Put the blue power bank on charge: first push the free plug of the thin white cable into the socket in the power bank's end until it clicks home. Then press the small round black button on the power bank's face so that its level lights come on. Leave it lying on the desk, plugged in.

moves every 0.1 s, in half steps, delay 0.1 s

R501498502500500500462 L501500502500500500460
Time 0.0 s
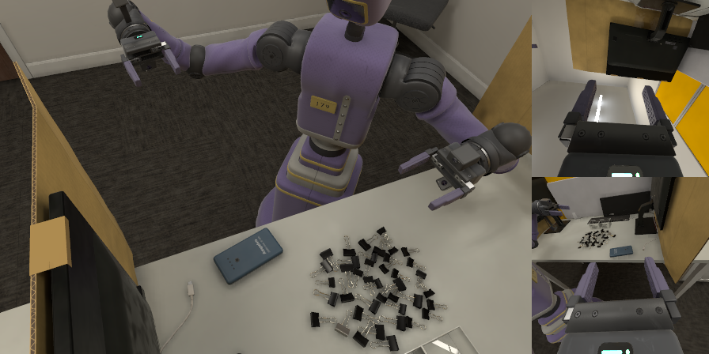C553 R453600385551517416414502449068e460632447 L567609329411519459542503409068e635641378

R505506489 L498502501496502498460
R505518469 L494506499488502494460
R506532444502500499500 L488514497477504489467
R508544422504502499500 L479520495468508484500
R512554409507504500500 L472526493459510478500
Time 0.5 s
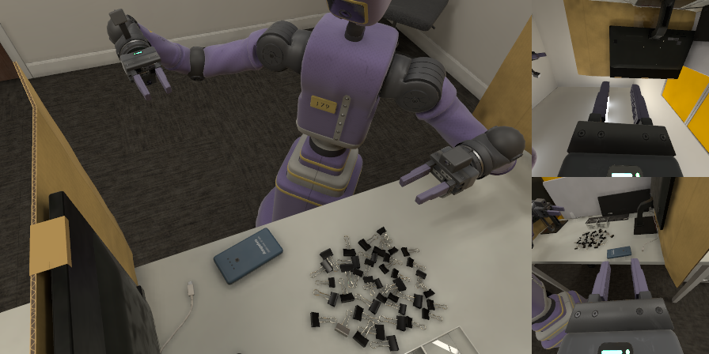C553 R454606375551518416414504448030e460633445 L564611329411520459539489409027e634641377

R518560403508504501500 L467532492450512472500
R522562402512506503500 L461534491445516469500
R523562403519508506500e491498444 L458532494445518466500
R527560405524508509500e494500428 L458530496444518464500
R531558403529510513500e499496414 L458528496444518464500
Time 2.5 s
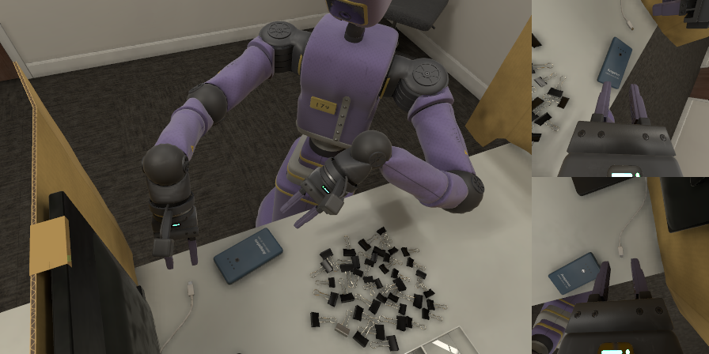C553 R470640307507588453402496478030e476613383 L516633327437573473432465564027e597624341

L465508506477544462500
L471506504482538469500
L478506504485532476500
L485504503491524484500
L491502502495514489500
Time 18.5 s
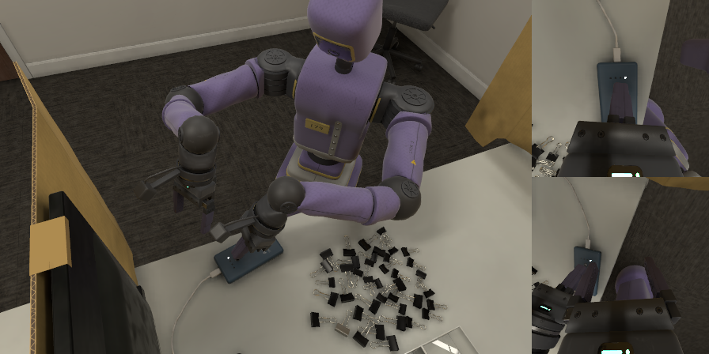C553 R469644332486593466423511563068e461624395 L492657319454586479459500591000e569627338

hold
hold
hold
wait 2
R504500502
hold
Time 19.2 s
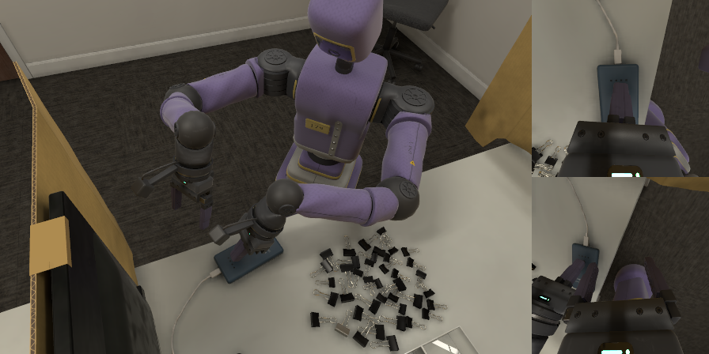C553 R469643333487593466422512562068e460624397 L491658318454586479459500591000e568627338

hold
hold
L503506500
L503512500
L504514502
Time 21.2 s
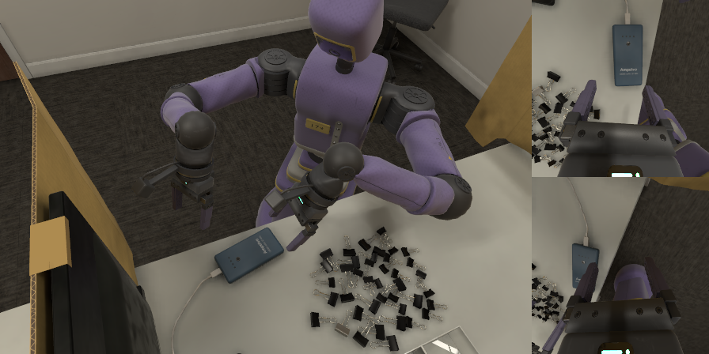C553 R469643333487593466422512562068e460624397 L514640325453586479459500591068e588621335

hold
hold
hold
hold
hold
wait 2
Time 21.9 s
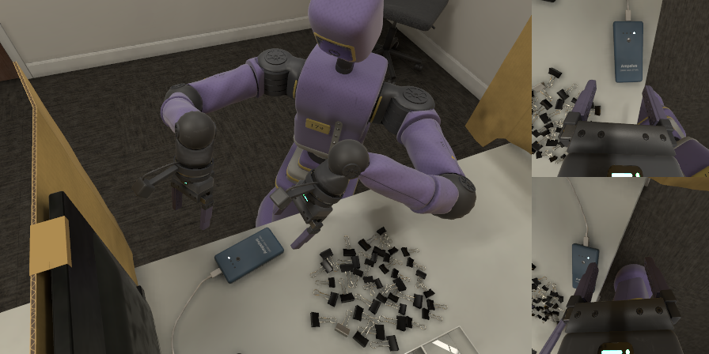C553 R469643333487593466422512562068e460624397 L515640325454586479459500591068e589620335

hold
hold
hold
hold
hold
hold
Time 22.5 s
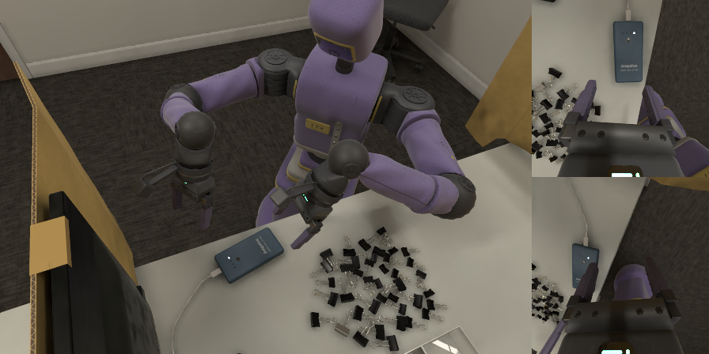C553 R469643333487593466422512562068e460624397 L515640325454586479459500591068e589620335

done
